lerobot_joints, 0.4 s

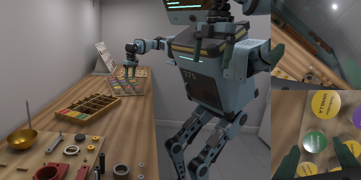R joints 115 112 -88 132 -91 85 -87, 277 -499 71, 0 -1 -100, 96 29 0, 60. L joints 17 127 42 114 132 -94 44, 385 311 327, 0 0 -100, 0 100 0, 110. Torso joints 341. Base. Camera 887 750 421, -44 -84 -31, -89 45 5
{"right_j1.pos": 114.9, "right_j2.pos": 112.0, "right_j3.pos": -88.0, "right_j4.pos": 131.6, "right_j5.pos": -91.5, "right_j6.pos": 85.4, "right_j7.pos": -87.2, "right_grip.pos": 54, "left_j1.pos": 17.4, "left_j2.pos": 126.8, "left_j3.pos": 41.5, "left_j4.pos": 114.4, "left_j5.pos": 131.9, "left_j6.pos": -93.5, "left_j7.pos": 44.0, "left_grip.pos": 100, "t1.pos": 341.4, "forward.pos": 0.0, "left.pos": 0.0, "turn_left.pos": 0.0}

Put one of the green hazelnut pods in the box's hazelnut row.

{"right_j1.pos": 115.0, "right_j2.pos": 111.8, "right_j3.pos": -91.9, "right_j4.pos": 131.8, "right_j5.pos": -94.2, "right_j6.pos": 82.4, "right_j7.pos": -86.6, "right_grip.pos": 54, "left_j1.pos": 17.5, "left_j2.pos": 126.8, "left_j3.pos": 41.6, "left_j4.pos": 114.3, "left_j5.pos": 131.9, "left_j6.pos": -93.7, "left_j7.pos": 43.9, "left_grip.pos": 100, "t1.pos": 340.5, "forward.pos": 0.1, "left.pos": 0.1, "turn_left.pos": 0.0}
